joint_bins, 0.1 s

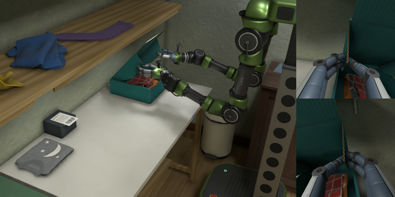R joints -3 -3 109 74 -37 25, 661 -133 204, 100 -1 0, -1 -100 -8, 0, tips 0 -7 145, 12 7 146, -12 8 147. L joints -5 -2 108 75 -38 25, 665 116 203, 100 -2 0, -2 -100 8, 0, tips 0 8 145, 12 -7 145, -12 -7 147. Torso joints 557. Base. Camera -144 1739 1040, 37 -79 -49, -90 -44 3

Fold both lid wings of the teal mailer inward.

129 126 125 138 128 115 0 128 128 128 128 128 128 128 128 128 129 127 124 138 128 115 0 128 128 128 128 128 128 128 128 128 128 128 128 128
